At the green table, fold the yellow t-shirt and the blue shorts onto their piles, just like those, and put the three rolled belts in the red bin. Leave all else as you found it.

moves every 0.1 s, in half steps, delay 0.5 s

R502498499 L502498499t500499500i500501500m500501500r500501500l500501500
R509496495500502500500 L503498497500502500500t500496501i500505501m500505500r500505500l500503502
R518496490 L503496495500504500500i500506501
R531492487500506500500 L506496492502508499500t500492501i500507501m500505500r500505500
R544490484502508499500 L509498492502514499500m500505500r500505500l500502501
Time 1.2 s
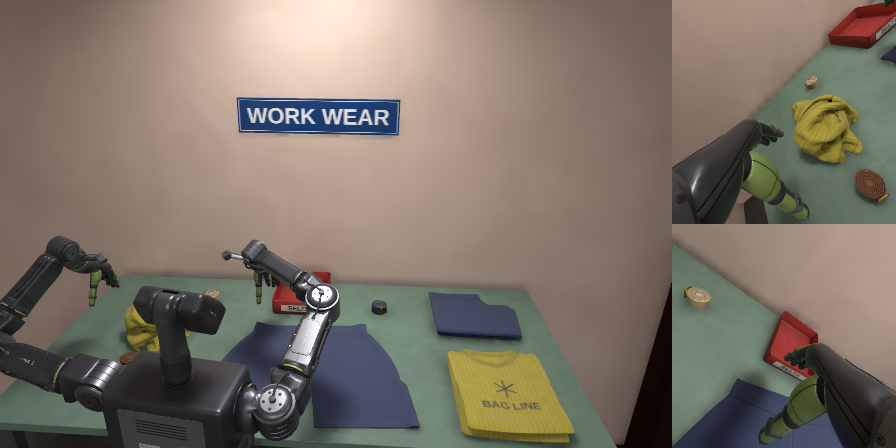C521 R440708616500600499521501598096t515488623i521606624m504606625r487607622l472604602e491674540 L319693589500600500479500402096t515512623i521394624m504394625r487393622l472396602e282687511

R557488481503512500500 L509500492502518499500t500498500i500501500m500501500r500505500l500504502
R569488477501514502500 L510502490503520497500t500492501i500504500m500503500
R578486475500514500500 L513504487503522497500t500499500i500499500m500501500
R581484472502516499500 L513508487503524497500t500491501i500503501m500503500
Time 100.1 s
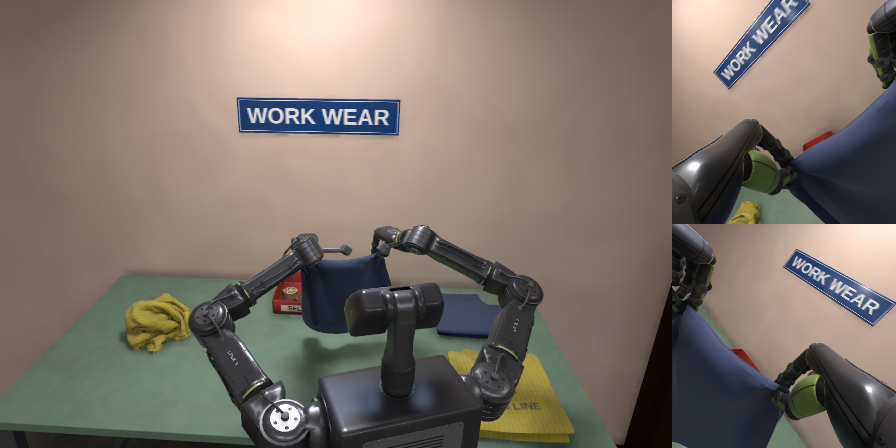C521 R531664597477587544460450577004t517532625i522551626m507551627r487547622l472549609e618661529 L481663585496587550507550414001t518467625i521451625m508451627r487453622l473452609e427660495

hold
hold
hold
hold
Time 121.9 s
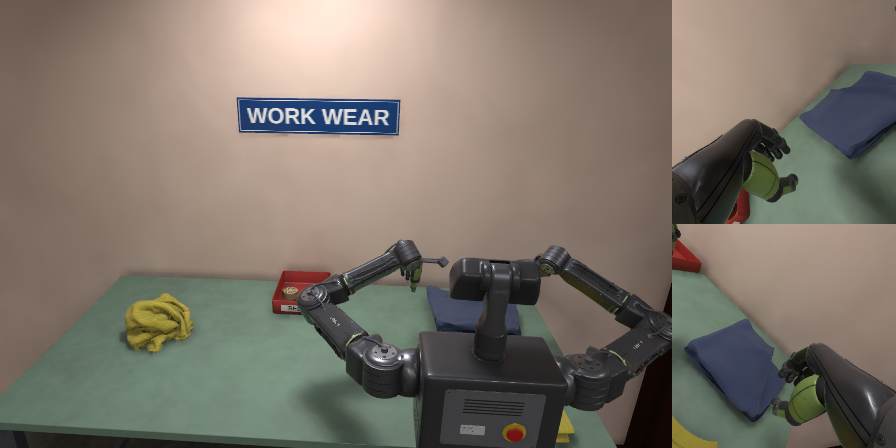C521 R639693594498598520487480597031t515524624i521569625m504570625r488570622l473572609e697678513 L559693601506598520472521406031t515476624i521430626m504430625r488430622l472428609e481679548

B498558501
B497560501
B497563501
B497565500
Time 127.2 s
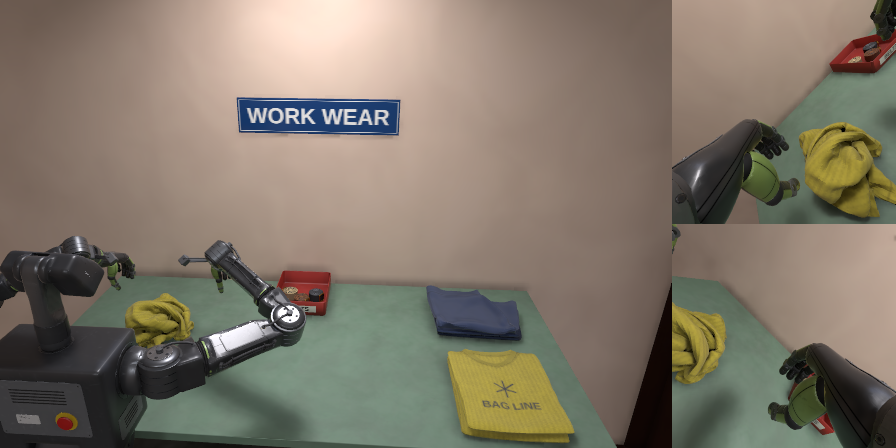C521 R408694603498598520483480597044t515517624i521576625m504576625r488577622l473578609e467679523 L328693605506598519465520409044t515482624i521423626m504423625r488423622l472421609e248680553

R503506497498496501500 L508512475497522503500
R503506497497496500500 L509514477497522503500
R503506497499496498500 L509514480498524501500
R503506497499494498500 L510516481498524501500
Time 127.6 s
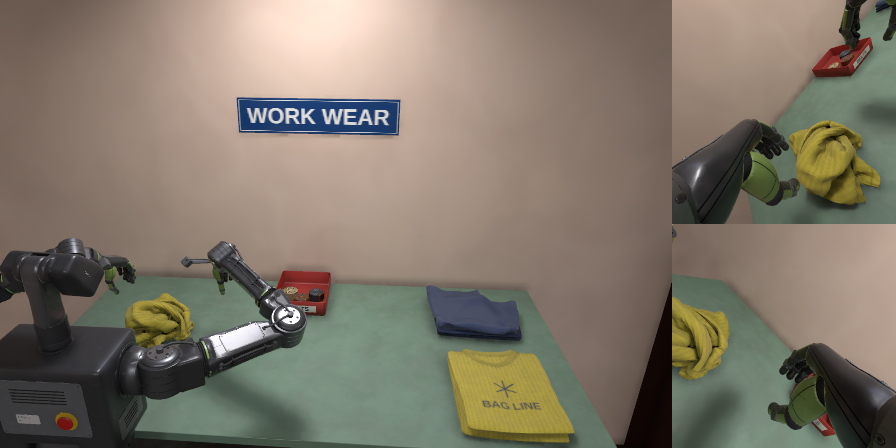C521 R409695603497598518480482596044t515517624i521576625m504576625r488577622l473578609e468679522 L330695600507598516451518415044t515482624i521423626m504423625r488423622l472421609e246681552

R503506497 L510520484497522503500
R503504497498496501500 L510520484498522504500
R503506497497496500500 L511520485497522503500
R505506496499496498500 L511520485497522503500
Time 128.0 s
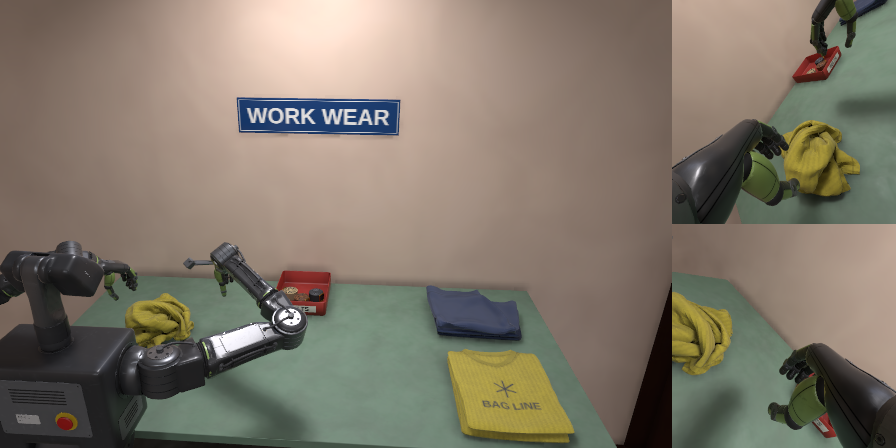C521 R409697603497599517477483596044t515517624i521576625m504576625r488577622l473578609e468680521 L332698595508599513437515424044t515482624i521423626m504423625r488423622l472421609e245683551

R502506496499496498500 L511522488497522503500
R502504496500496500500 L511522488498522501500
R503504497498496501500 L512524490497524503500
R503506497497494500500 L512524490497524503500e505506503
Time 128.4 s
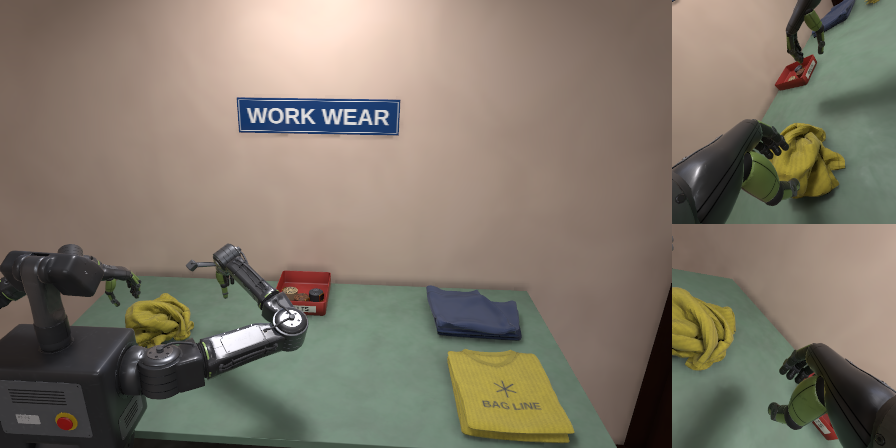C521 R410699602496599515474484595044t515517624i521576625m504576625r488577622l473578609e469681520 L335702591508599510425513435044t515482624i521423626m504423625r488423622l472421609e245686551

R503506497 L514526491497522503500e509508505
R503506497499496498500 L512524493498522501500
R503504497499496498500 L512526493498522501500
R503506497499496498500 L512526495498522501500
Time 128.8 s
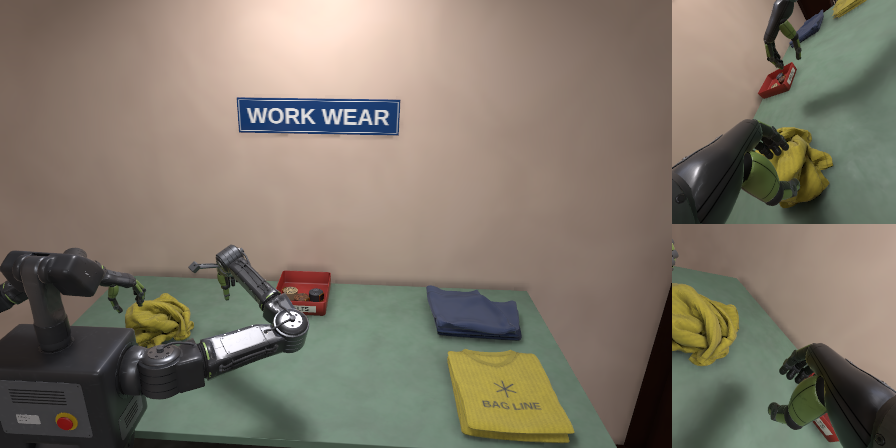C521 R411700602496599514471485595044t515517624i521576625m504576625r488577622l473578609e469681519 L337707589508599507415510449044t515482624i521423626m504423625r488423622l472421609e246689551

R503506497499496498500 L513526494497522503500
R503506497497494500500 L513526494498522504500
R503504497 L513528497498522504500
R503504497500496500500 L516530500500524503500
